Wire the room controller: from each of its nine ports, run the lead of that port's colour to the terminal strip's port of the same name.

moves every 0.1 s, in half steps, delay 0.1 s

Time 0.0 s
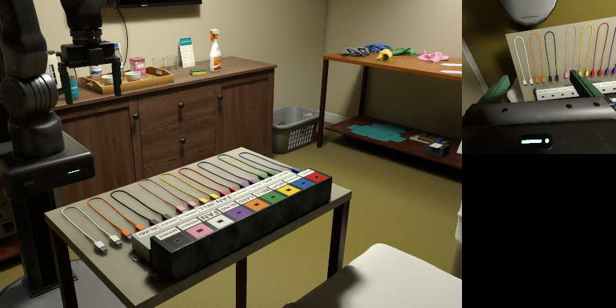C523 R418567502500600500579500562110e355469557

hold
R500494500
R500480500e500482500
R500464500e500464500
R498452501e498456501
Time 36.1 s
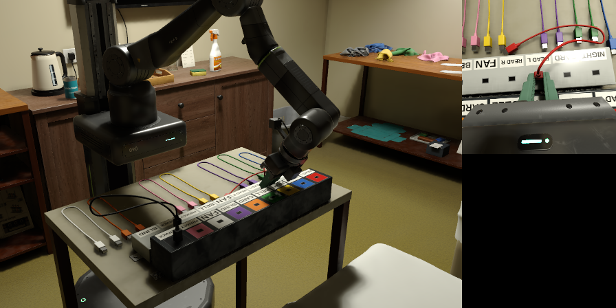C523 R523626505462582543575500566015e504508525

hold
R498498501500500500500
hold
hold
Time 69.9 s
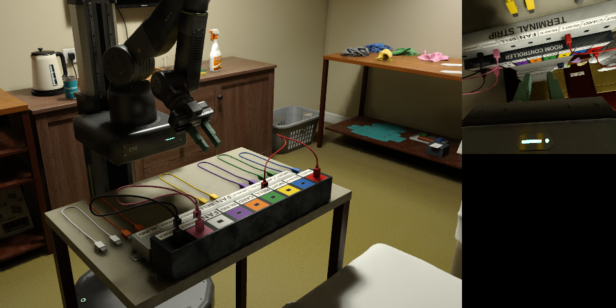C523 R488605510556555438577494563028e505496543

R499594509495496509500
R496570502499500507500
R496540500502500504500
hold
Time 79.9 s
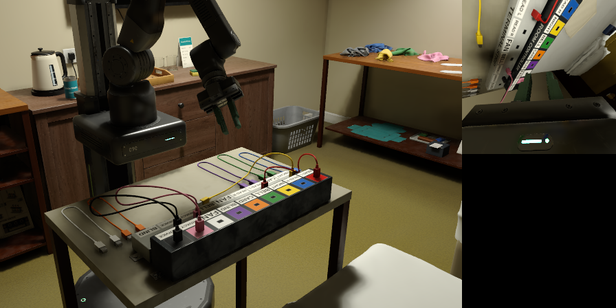C523 R496589508516565426588457481026e463459561

R438522487494550526500
R441544488500552532500
R448576489507552538500
R460602493513548542500
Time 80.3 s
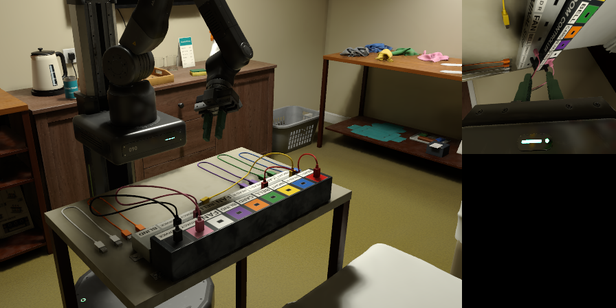C523 R485598506477564427584476452026e478468553

R474614496514536538500
R487608499512524528500
R494582500508512518500
R496554502506502508500
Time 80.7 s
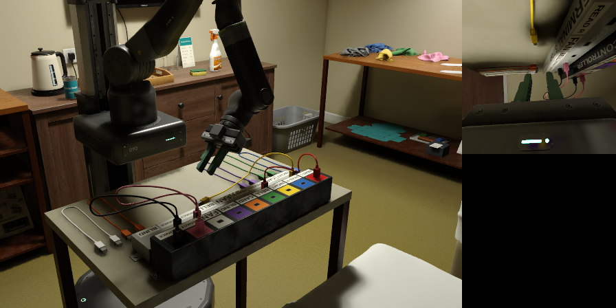C523 R482620505449561439576499435026e499490539

R496524502
R498506501500500500500
R500498500500500500500
hold
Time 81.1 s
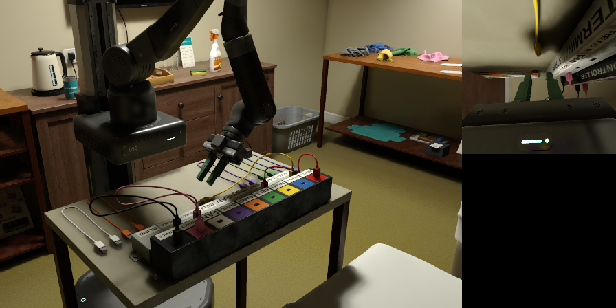C523 R482623506449561440576501435026e501494538

hold
R500528500503500497500
R500558500506500493500
R500564500
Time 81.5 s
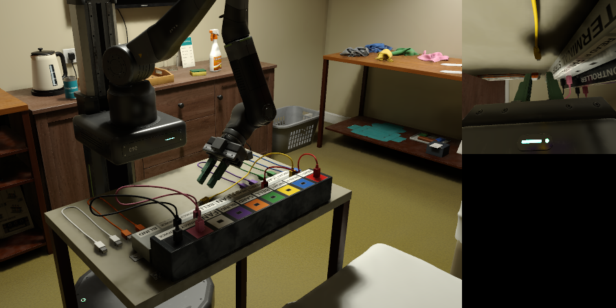C523 R482629505450564441576500436026e503498536

R498552501
R498532501
R498512501
hold
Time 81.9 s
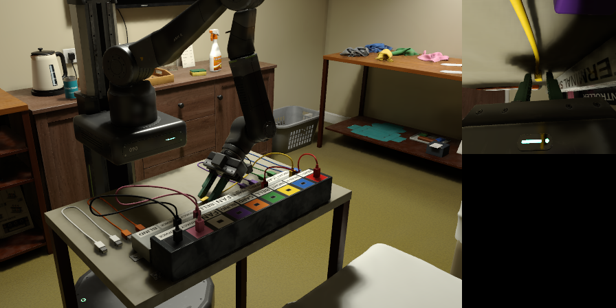C523 R483637505450564442576500435026e507505534

R498498501500500500474
hold
R498500501
hold
hold
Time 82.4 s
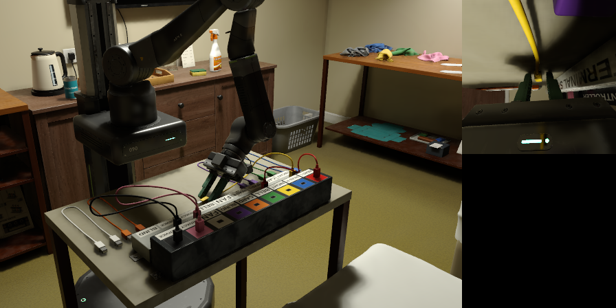C523 R483637505450564442576500435014e507505534

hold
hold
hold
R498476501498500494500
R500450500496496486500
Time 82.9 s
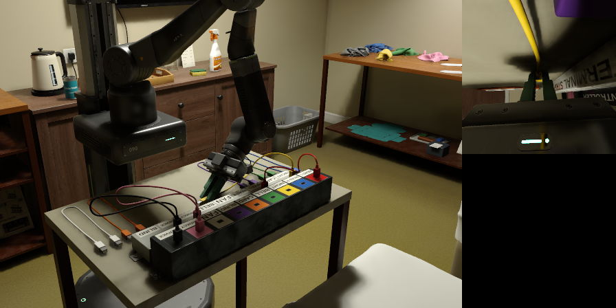C523 R483635505451564441576499436012e507503535

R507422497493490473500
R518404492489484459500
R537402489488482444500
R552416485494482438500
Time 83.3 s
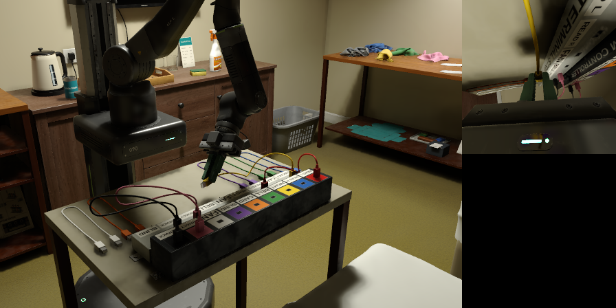C523 R487617504477571433578472444013e492481543

R561446481502484438500
R565476479513486443500
R566494481523490447500
R566500481536492450500
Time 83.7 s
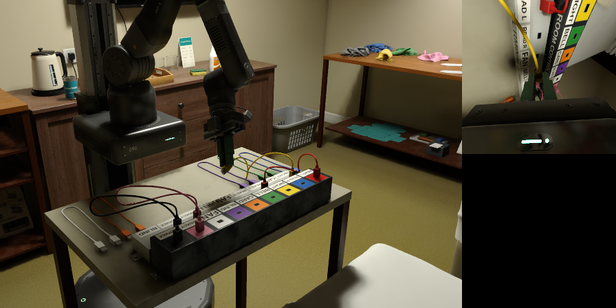C523 R501610500516578439565445447012e479471545

R564500482544492454500
R564500482549492456500
R566498481552490459500
R568498480553486461500
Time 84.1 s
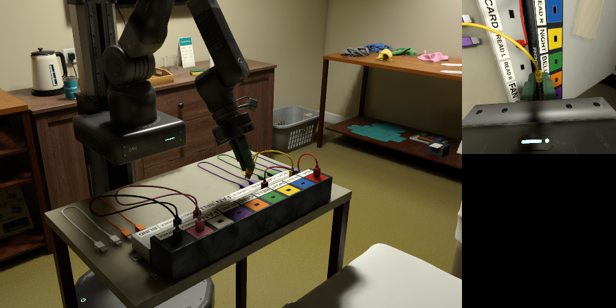C523 R515610496545584469551448432012e471471535

R568498480553484467500
R568496481556482472500
R563498485558478489500
R557502487557474502500
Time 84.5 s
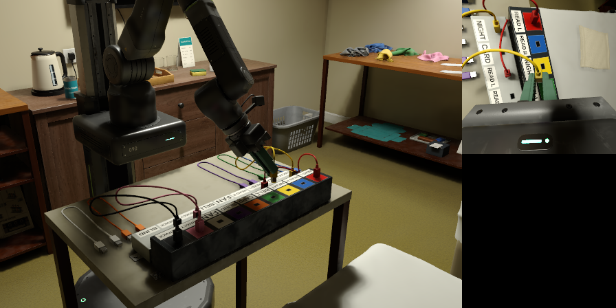C523 R529610492561579511553470421012e472479522

R542506491548476517500
R524508494536482524500
R511504500520490518500
R503502501
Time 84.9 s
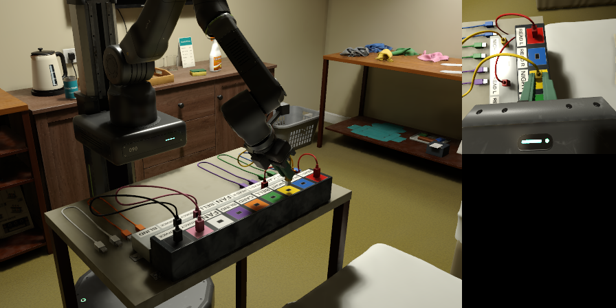C523 R536612490547579540566499424012e479489515

R499500503
R499500503500500500500
R499500503
hold
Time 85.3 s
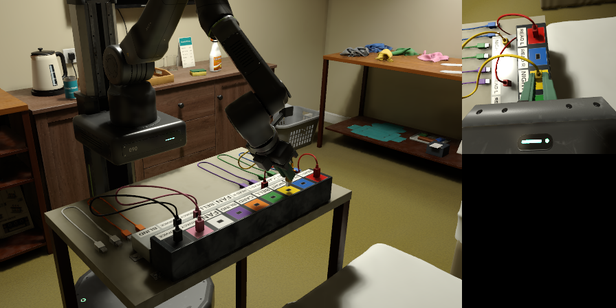C523 R536612490546579540566500425012e480490515

R499500503
R499506503500498500500
R499516503
R501520502
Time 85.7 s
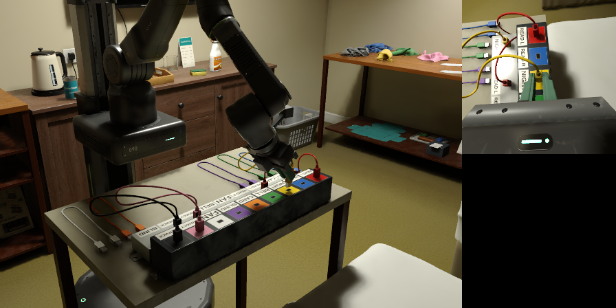C523 R536614490546579541566500425012e481491514

R501520502
R499520503
R498530501
R498542501
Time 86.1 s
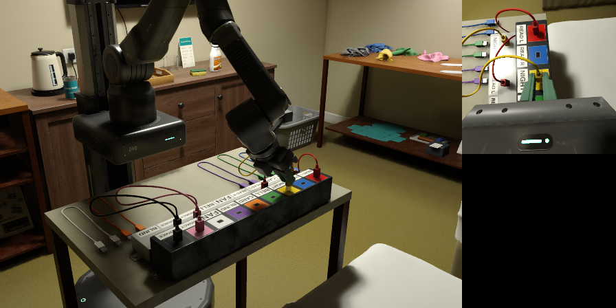C523 R536615490547578542567499425012e481493512

R498550501
R496548502
R496526502
R496510502
